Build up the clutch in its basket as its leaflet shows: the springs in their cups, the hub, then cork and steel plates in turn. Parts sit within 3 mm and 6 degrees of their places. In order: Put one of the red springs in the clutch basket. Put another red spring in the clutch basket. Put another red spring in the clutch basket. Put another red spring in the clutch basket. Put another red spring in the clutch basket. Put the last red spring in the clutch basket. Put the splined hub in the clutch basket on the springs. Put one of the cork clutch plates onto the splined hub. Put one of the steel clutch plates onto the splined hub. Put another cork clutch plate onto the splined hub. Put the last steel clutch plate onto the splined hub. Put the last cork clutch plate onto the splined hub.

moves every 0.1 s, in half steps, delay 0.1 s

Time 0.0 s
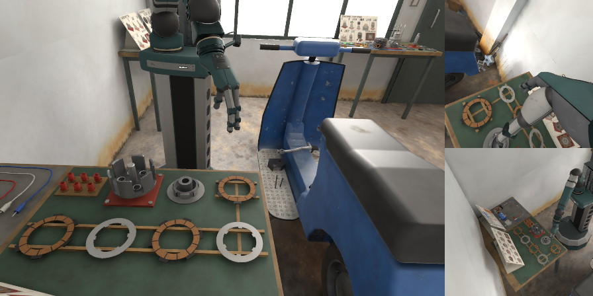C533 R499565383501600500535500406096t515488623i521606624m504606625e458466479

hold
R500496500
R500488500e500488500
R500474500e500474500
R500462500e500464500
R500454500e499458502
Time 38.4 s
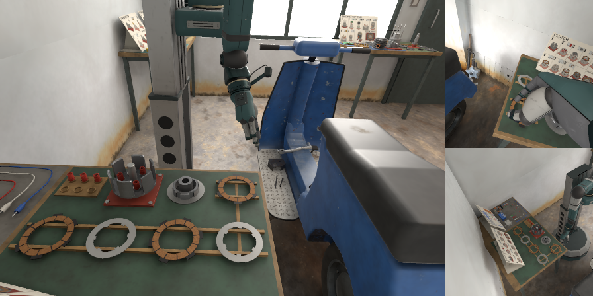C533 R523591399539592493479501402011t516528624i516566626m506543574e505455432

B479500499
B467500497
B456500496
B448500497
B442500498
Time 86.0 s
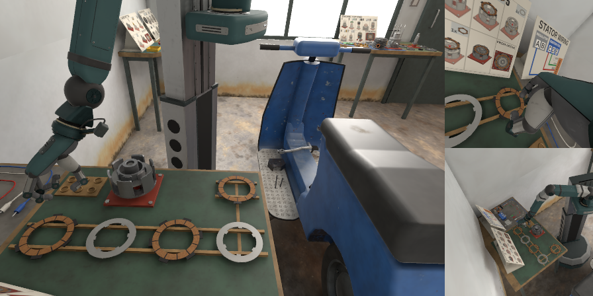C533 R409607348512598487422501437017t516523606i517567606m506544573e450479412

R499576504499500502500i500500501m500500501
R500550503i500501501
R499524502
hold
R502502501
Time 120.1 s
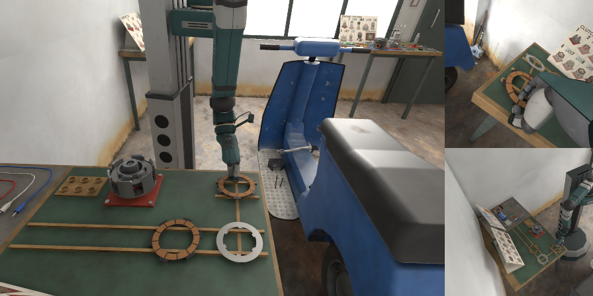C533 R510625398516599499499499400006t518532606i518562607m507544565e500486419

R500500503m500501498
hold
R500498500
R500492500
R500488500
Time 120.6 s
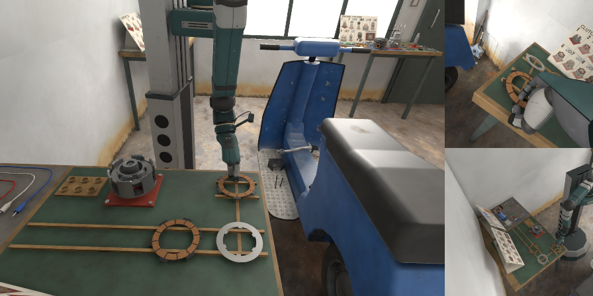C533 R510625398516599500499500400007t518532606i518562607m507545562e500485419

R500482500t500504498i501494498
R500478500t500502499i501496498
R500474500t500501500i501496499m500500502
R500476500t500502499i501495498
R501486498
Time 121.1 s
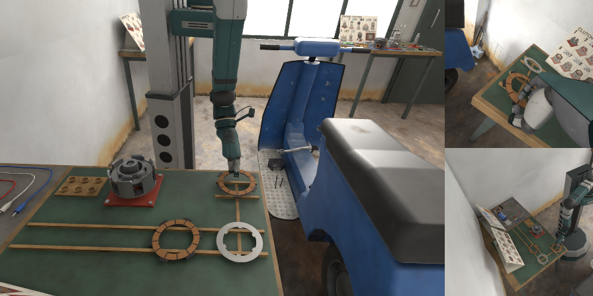C533 R510619398516599500499500400007t518532606i518562608m507545563e499480420

Rt500503498i501494497m500500499
Rt500504498
Rt500505498i501493496
hold
hold
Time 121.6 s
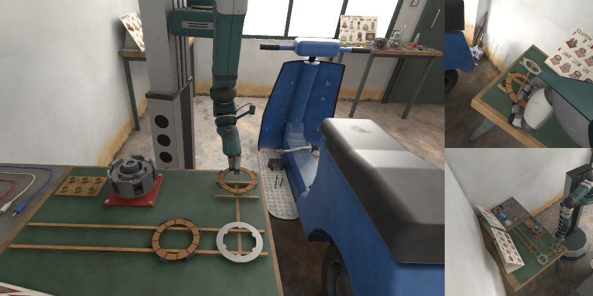C533 R510618398516599500499500400007t518532606i518562608m507545563e499479420

R499480502
R499456502
R498434499
R498418499
R495412496500502500500
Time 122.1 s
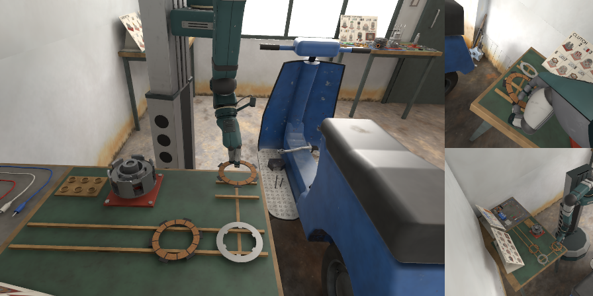C533 R510607398516599500499500400007t518532606i518562608m507545563e499465423

R485418494500504500500
R454446485502512501500
R422476474502518501500
R406492471502522501500
R401496475500522503500
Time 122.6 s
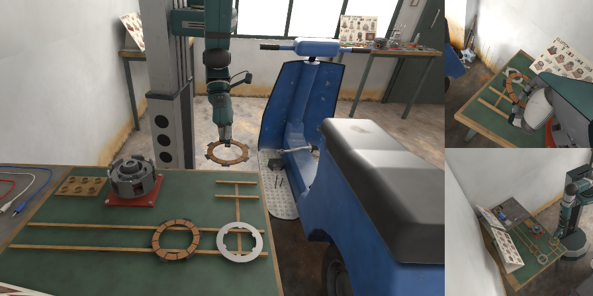C533 R498593394515599499489501401007t518532606i518562608m507545563e487453427

R399498481502522504500
R397500487502522504500
R396500491500522503500
R395500496500522503500
R393500502502522504500
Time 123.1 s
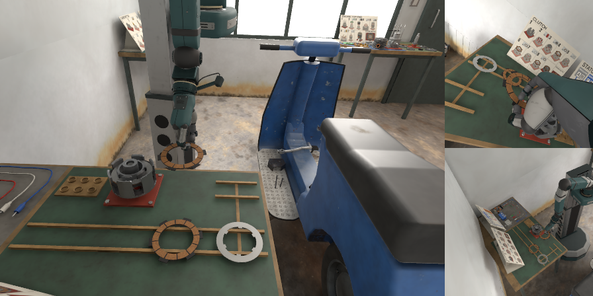C533 R471592389513599497468502405007t518532606i518562608m507545563e469453428

R394500507503522502500
R398500513503520502500
R408506515500518503500
R439518511500512503500
R470528507
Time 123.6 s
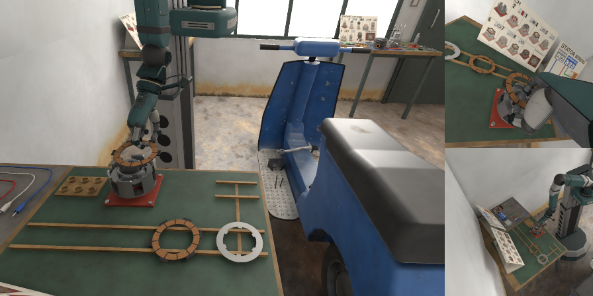C533 R445594391511599497451503413007t518532606i518562608m507545563e455455432

R489522504
hold
hold
hold
hold
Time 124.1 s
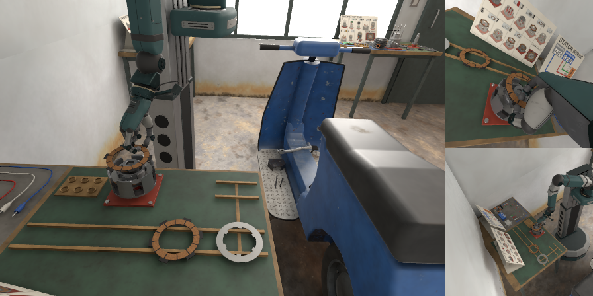C533 R443597392510599498450503413007t518532606i518562608m507545563e453457431

hold
hold
R501508498498502499500
R503518500
R503522500
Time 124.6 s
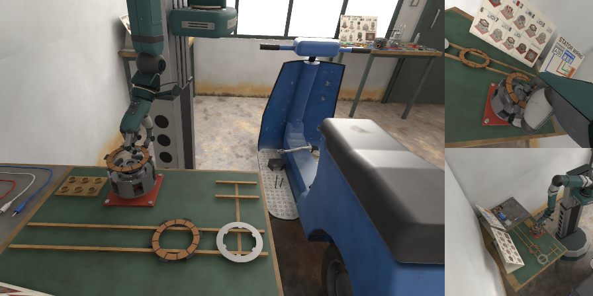C533 R443599392510599497449503414007t518532606i518562608m507545563e453459430

R500518500
R500508500
hold
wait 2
R500500500t500502499i501496498
Rt501500500i500499500
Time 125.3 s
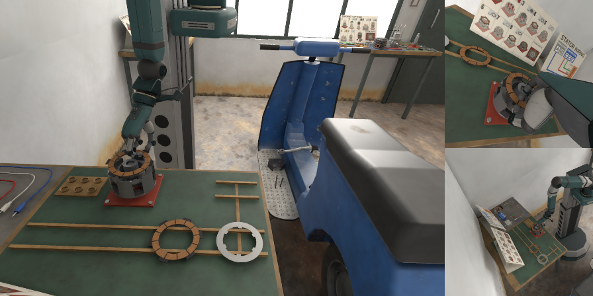C533 R443602392510599497449503414007t518532606i518562608m507545563e453461429

Rt500498500i500502500
Rt499495501i499504500
Rt499493501i499506499m500499503
Rt499496500m500499507
Rm500498507
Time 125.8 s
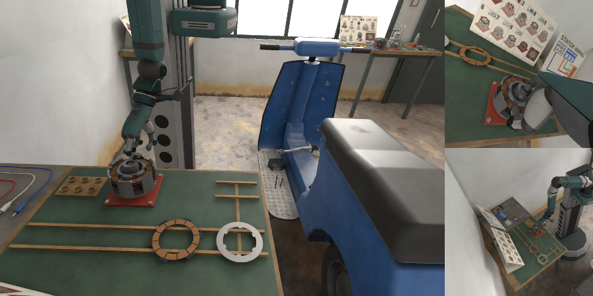C533 R443602392510599497449503414015t517525607i517568608m507544566e453461429

Rm499500506
Rm499500505
Ri500499500
hold
hold
R500488500
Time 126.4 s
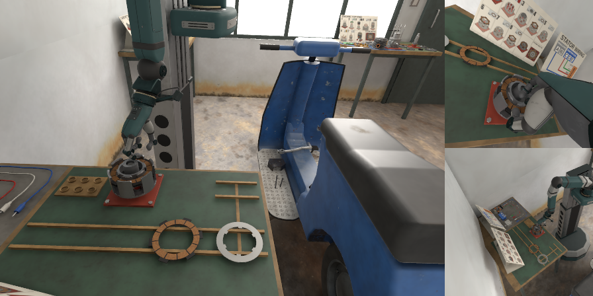C533 R443602392510599497449503414015t517526606i517568608m506543574e453461429

R500476500
R500464500
R500456500
R502462501
R500472500
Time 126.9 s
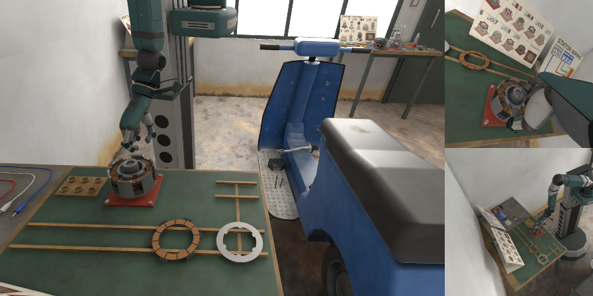C533 R443594392510599497449503414015t517526606i517568608m506543574e454455432

R500486500
hold
hold
hold
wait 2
R512500484500496500500t499494501i499506500
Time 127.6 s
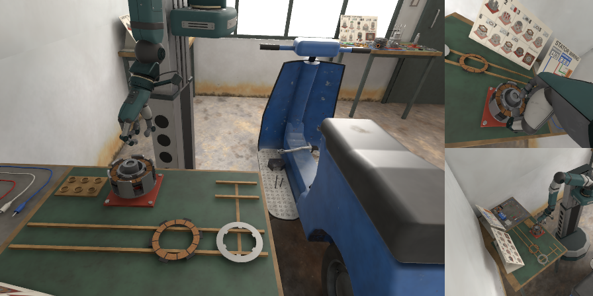C533 R443591392510599497449503414015t517526606i517568608m506543574e455451434

R527500465498492499500t499493501i499507500
R545502447498488499500t499494500
R562502432497486498500
R574500426497484498500
R581500426497482498500
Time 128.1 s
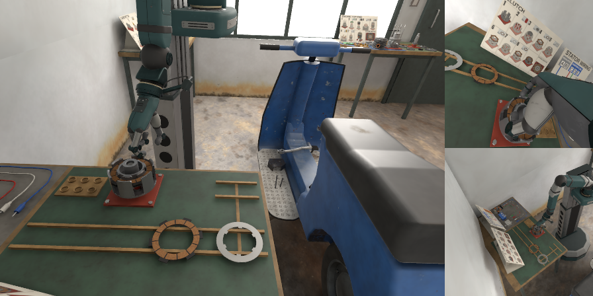C533 R457591377512599497460502408026t516519607i516575608m506543574e464454429

R586502430497484498500
R591502433498484496500
R594500439498484496500
R596500443497484498500
R598500447497484498500
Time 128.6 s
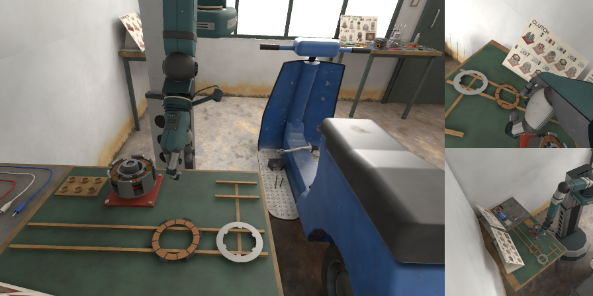C533 R481591359515599497475501403026t516518606i516575608m506543574e479459424

R599502452498484496500
R601506456498486496500
R599518462498486496500
R576548472497488498500
R549580485
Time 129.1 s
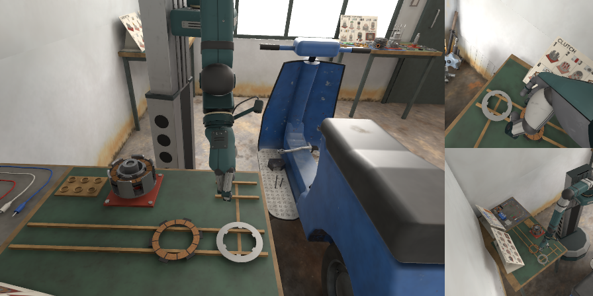C533 R506597348517598498488500401026t516518606i516575608m506543574e492469421

R525596494498498499500
R508596499
R502576501
R499550502
R497524500
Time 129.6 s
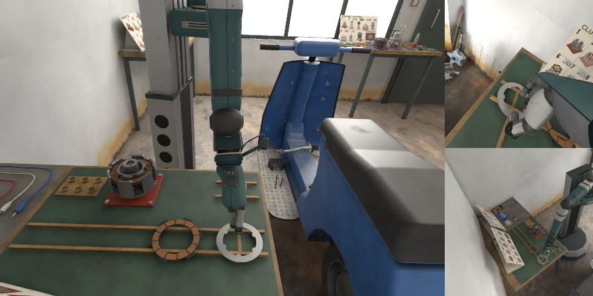C533 R510619347518598498489500401026t516518606i516575608m506543574e494490418

hold
R499500502500500500500
R499500502
hold
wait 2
R500512500
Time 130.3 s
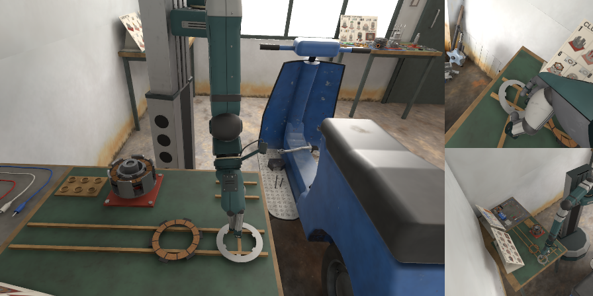C533 R509620347518598498489500401026t516518606i516575608m506543574e494491418

R502524501
R502528501
R499524502t501505500i501495500
R498512499
R498504496i501495500
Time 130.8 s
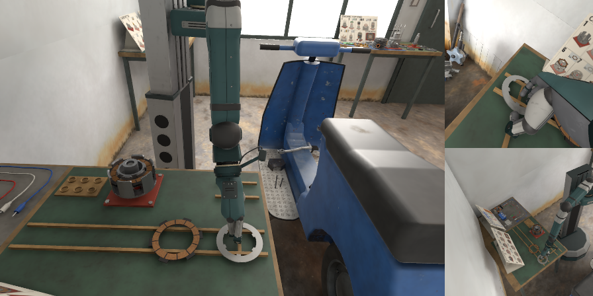C533 R509626347518598498489500401021t517522607i517572608m506543574e494497418

R500500493i500495500
R500498493t499496500i500495500
R499498494i500495500
R498500496t500496500i501495500
Ri501495500
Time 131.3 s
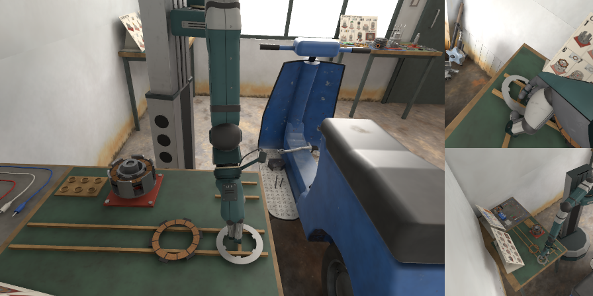C533 R509625345518598498489500401020t516519607i517565608m506543574e494497418

Ri501494500
Ri500494500
Ri500494500
Ri501494500
Ri501494499m500500501
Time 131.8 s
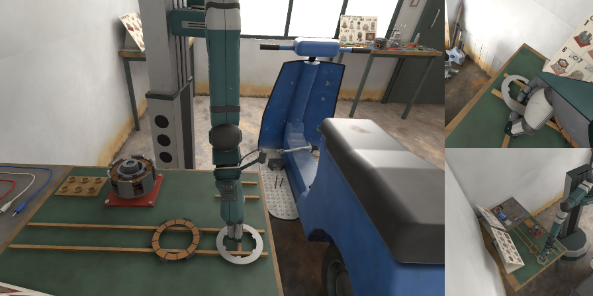C533 R509625345518598498489500401016t517519607i518557609m506543574e494497418

Rt500501500i501496499
R500500500t500503499i500498498m501500500
Rt500505499i501496497m500500497
Rt500507499i501494496
Rt500505499m500500497
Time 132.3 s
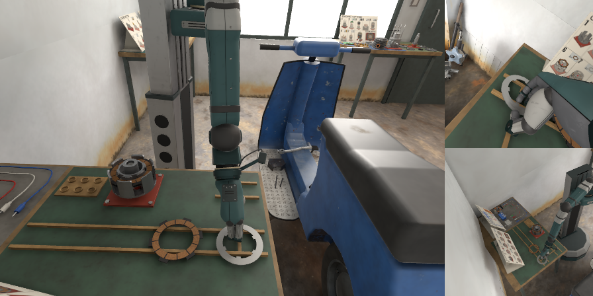C533 R509625345518598498489500401012t516522606i519555608m506543572e494498418

Rt501505499i501492496m500500497
R500498503t500504499i501491496m500500497
R500496503m500500497
Rm500500497
R499496502m500500497
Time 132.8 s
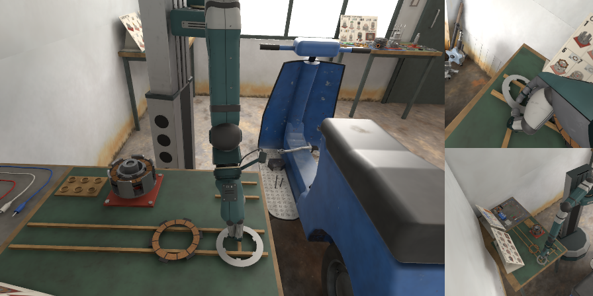C533 R509625345518598498489500401007t517526607i519554609m506543568e494497418

R499490502m500500497
R500482503
R500472500m500501498
R500470500t500502498i501493496
R500480500t500500499i501495497m500501500
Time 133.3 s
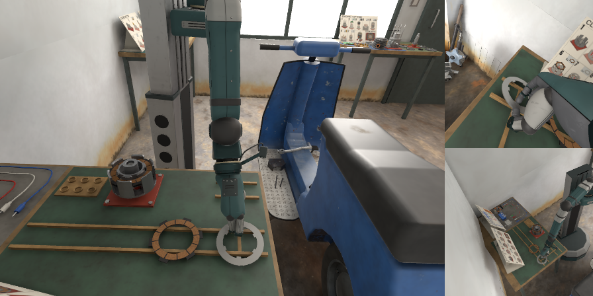C533 R509620345518598498489500401007t517527606i519553609m506544564e494492418

hold
Rt500499500i501495496m500500503
hold
hold
R500506500
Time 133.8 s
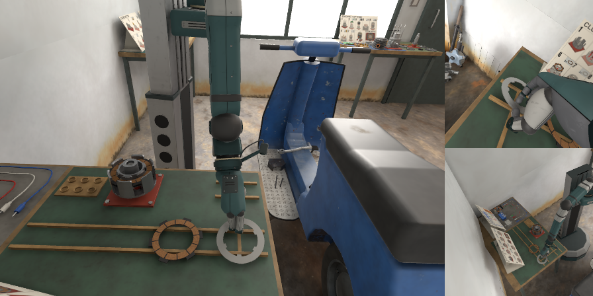C533 R509619345518598498489500401008t517525606i519553608m506544566e494491418

R500516500m500500501
R500520500
R500520500
R500518500t500502499i501495497
R500516500
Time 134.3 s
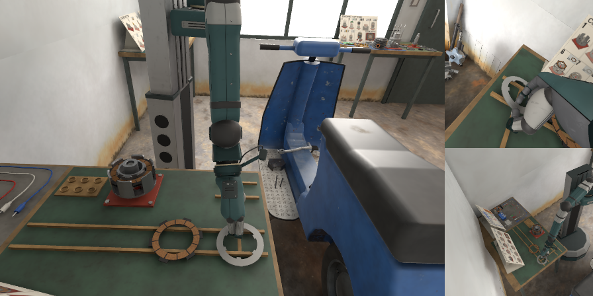C533 R509624345518598498489500401008t517525606i519552607m506544567e494496418

R499510502
hold
R502502501
hold
Rt500502499i501497499
Rt500501500i500499500
Rt500499500i500501500
Rt499496501i499503500
